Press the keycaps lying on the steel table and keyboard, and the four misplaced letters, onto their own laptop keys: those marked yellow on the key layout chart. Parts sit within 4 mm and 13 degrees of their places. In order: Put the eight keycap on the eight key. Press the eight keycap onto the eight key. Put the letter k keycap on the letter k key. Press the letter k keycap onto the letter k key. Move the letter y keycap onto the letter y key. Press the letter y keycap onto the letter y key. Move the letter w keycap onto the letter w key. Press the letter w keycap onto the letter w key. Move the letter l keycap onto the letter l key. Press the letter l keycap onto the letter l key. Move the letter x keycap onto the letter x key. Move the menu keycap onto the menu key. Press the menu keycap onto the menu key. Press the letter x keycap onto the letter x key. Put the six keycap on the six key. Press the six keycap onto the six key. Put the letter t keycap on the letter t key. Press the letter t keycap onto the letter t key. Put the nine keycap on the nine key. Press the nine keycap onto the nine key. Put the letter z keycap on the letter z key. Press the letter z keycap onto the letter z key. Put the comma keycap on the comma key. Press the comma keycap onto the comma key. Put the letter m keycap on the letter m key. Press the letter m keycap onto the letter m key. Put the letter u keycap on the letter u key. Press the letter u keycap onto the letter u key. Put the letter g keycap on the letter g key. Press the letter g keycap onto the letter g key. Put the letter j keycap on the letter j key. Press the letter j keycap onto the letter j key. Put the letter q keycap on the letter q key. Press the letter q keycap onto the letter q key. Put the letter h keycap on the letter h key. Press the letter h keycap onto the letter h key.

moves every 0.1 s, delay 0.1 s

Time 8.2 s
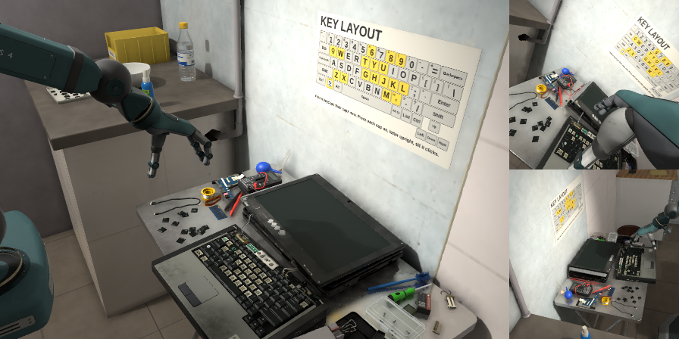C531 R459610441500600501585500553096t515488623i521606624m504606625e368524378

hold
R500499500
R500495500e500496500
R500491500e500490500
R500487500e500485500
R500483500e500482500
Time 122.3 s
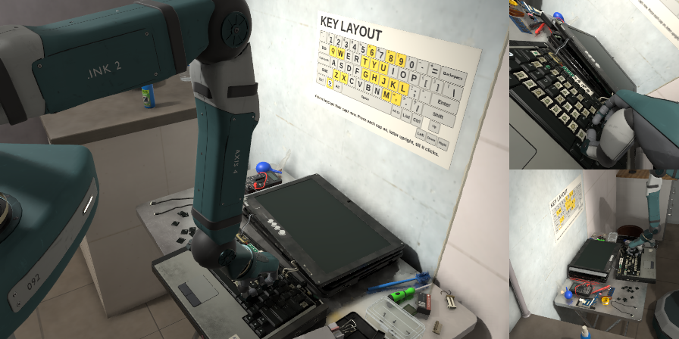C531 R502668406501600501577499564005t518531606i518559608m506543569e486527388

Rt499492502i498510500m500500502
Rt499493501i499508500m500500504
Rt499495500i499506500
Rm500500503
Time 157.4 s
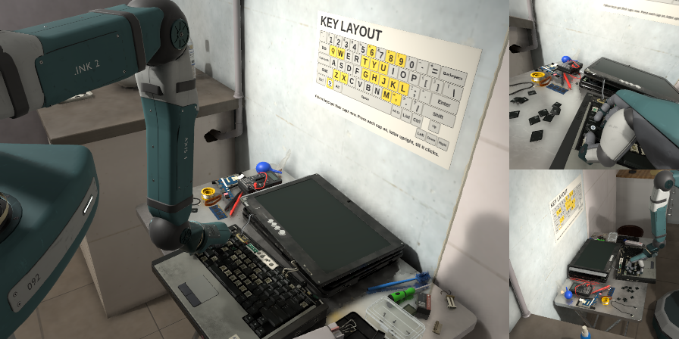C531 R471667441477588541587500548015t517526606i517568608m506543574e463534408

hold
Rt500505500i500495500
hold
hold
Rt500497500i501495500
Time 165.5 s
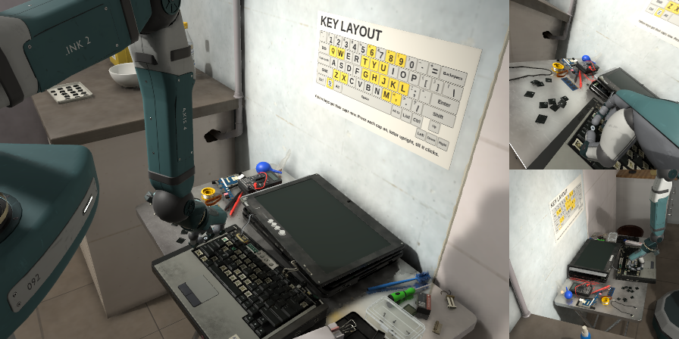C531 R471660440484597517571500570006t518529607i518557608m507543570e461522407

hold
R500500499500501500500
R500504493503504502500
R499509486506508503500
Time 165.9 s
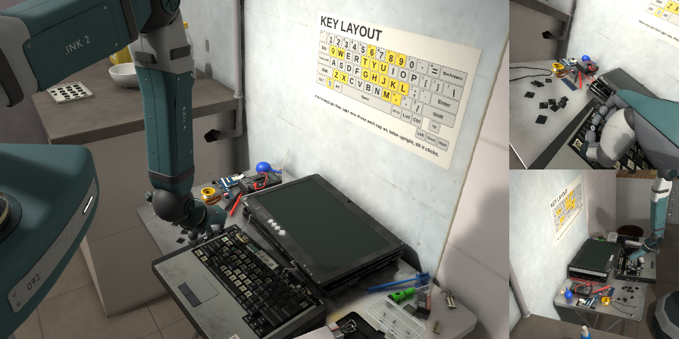C531 R471660439483597517572500569006t518529607i518557608m507543570e461522407

R499510482507509503500
R500510482507509503500
R500507489505506502500
hold
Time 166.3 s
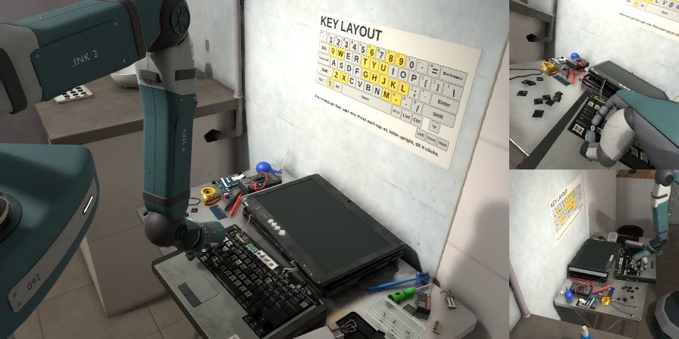C531 R471664432482594529581497559006t518529607i519557607m507543570e464529407

R500500499
hold
hold
hold
hold
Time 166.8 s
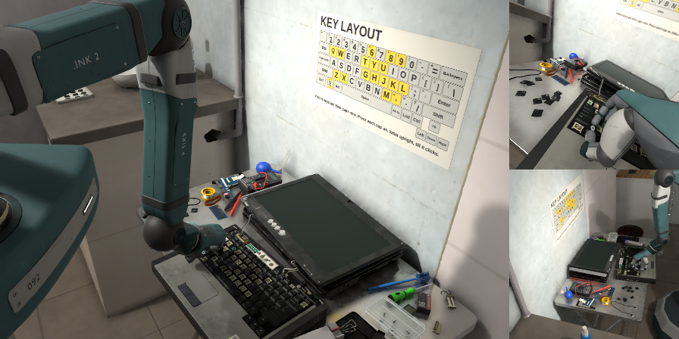C531 R471665432482594530581497559006t518529607i519557607m507543570e464530407

R501503500502502502500
R501507500503504503500
R500507500502503502500
R500505499501501500500
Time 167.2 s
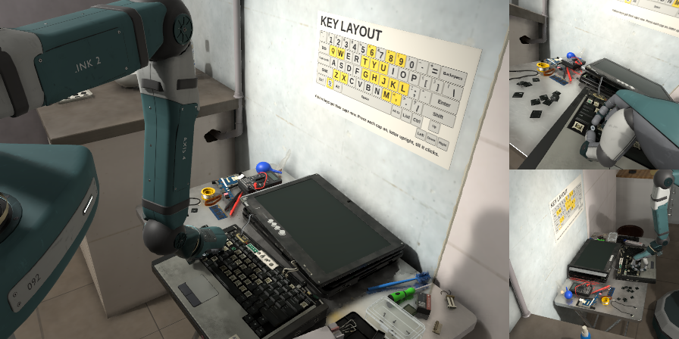C531 R471667432481592533583498555006t518529607i519557607m507543570e465532407

hold
hold
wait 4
Ri500499500
Rt500499500i500499500
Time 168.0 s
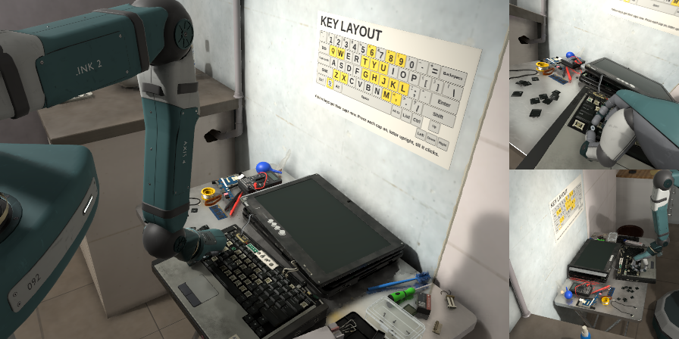C531 R471667432481592533583497555006t518529607i519557607m507543570e465534407

Rt500498500i500502500
Rt499495500i499505500
Rt499494500i498511500m500500501
Rt500498500i499509500m500500502
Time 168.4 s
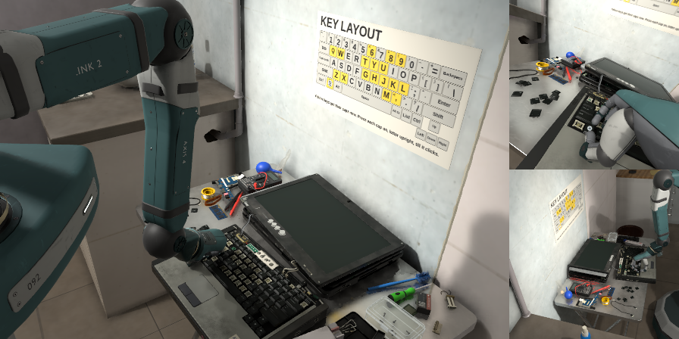C531 R471667432481592533583497555009t518527607i518559608m507543570e465534407

Rt500501500
Rm500500503
Rm500500503
hold
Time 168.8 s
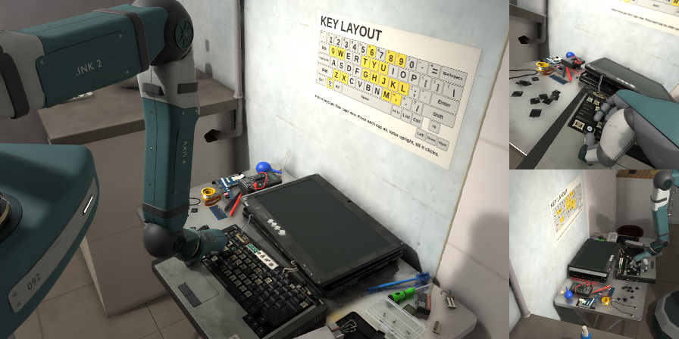C531 R471667432481592533583497555015t517526607i517567608m507543572e465534407

R499498499
R499494499500500501500
R496493498498501503500
R491497495496502506500
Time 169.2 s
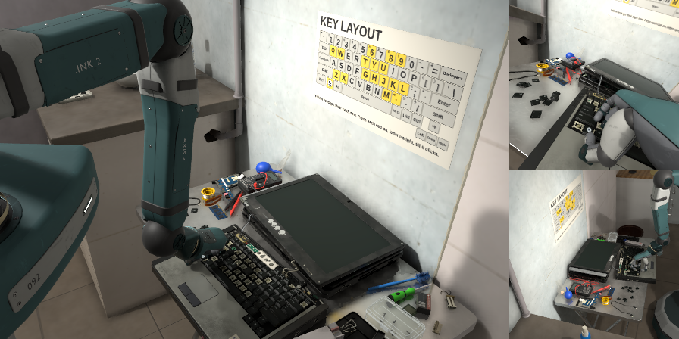C531 R470666432480592533584498555015t517526607i517568608m507543574e465532407

R491499496496503506500
hold
R499500499
hold
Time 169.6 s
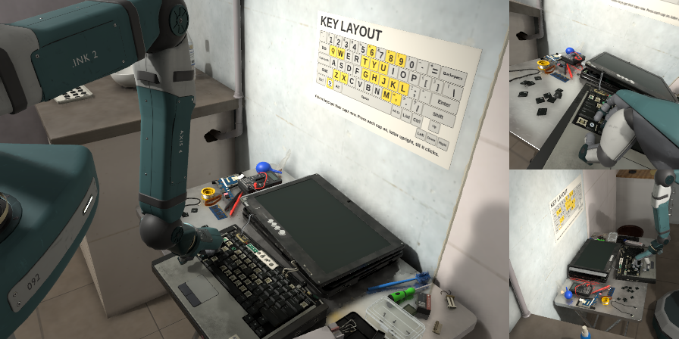C531 R467665431475592530585506552015t517526607i517568608m507543574e463529407

hold
R500500500500500500500
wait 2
R499482501492493499500t498489502i498512502
R498467501483485498500t498485510i498520514
R498472501479480498500t497483514
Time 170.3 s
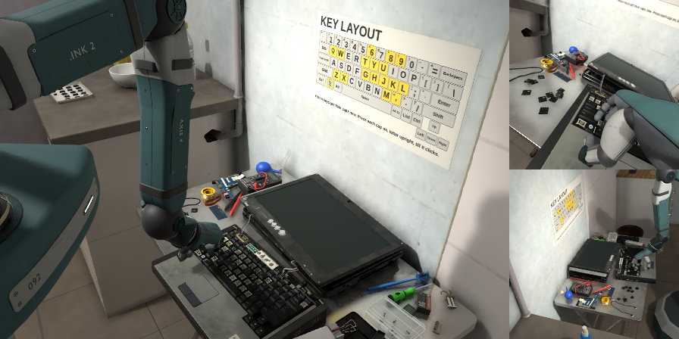C531 R467660431474594520581509558022t516521608i516573609m507543574e463525407

R497485501478478499500
R498493503478476500500
R498498502479475501500t499499501
R497500502480475502500t500499500
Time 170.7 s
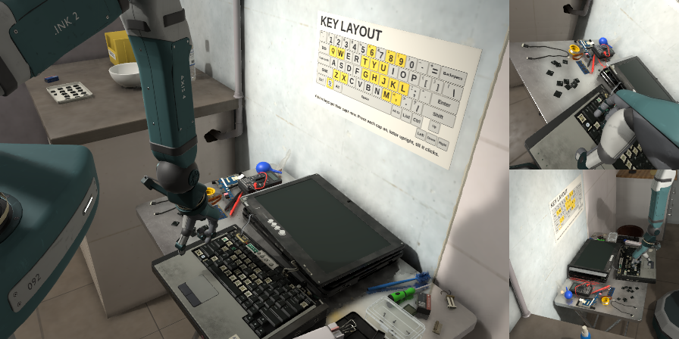C531 R466655429476595481558530575043t514507621i515588622m507543574e459510404

R497501502481475504500t501499500
R497502502481475505500
R498503502483477506500t501499500
R499502500490486504500
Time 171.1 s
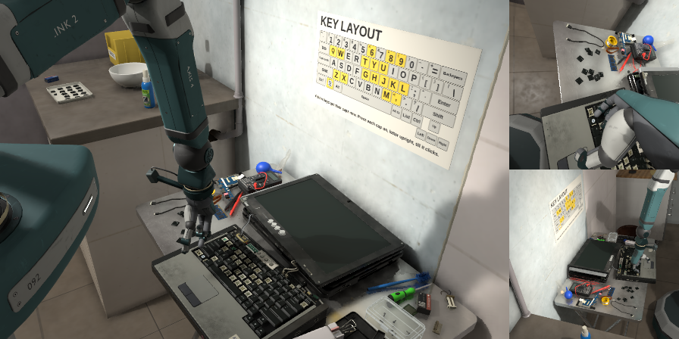C531 R465655429484583447525555579044t514506621i515588622m507543574e457512405

hold
hold
R500500500500500500500
hold
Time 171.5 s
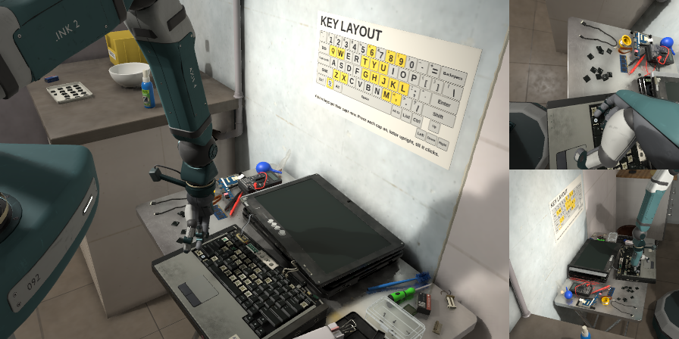C531 R465655428487580441518560578044t515506621i515588622m507543574e457514407

hold
hold
R499504500
R499507500
R499506500
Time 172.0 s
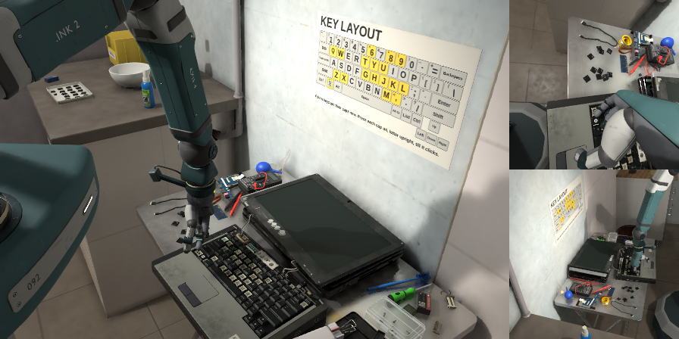C531 R465656429487580441518560578044t515506621i515588622m507543574e457515407

R500504500
R501502499
hold
R501500498
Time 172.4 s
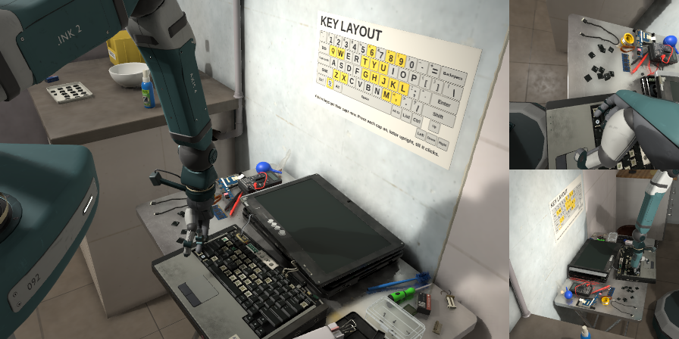C531 R465658429487580441518560578044t515506621i515588622m507543574e457517407

R501500498
R501500498
R501500498
R501500498
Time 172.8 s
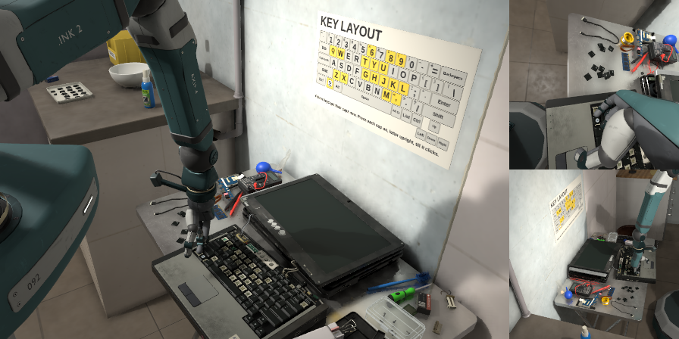C531 R466658428487580441518560578044t515506621i515588622m507543574e458517407

R501500498
hold
hold
hold
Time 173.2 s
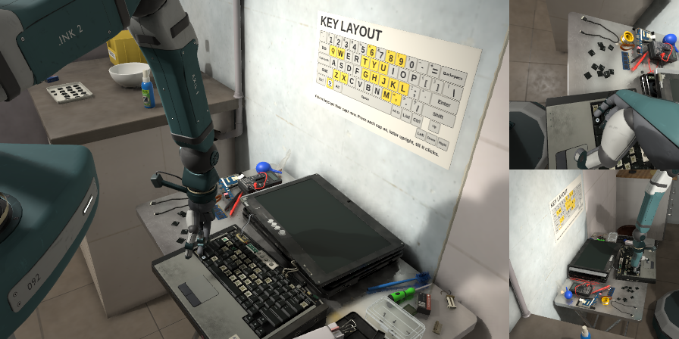C531 R466658427487580441518560578044t515506621i515588622m507543574e458516407

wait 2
R500498501
R499497502
R498493502
R499490501
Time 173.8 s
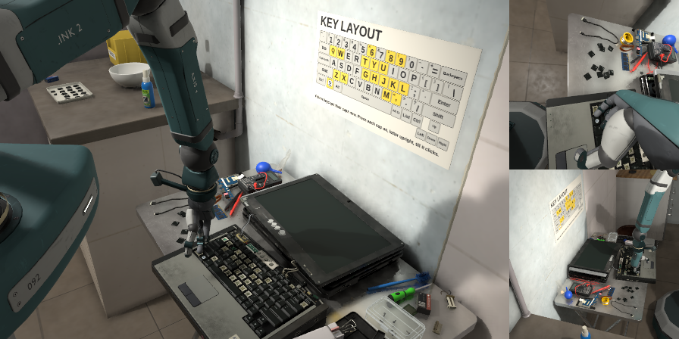C531 R466657428487580441518560578044t515506621i515588622m507543574e458516407

R500493500
hold
hold
hold
R502504500508508497500t501506495i501490487
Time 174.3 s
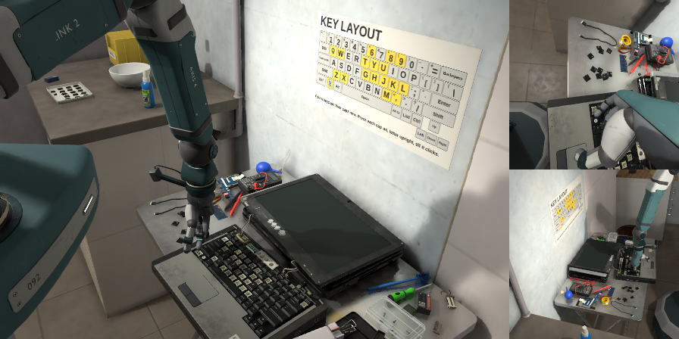C531 R466655428487580441518560578044t515506621i515588622m507543574e457514406

R503507501515516494500t501512486i501488486
R504508502518519494500t501511486i501490488
R504509502520519494500t501509490i501492496
R504509502520519495500t501507496
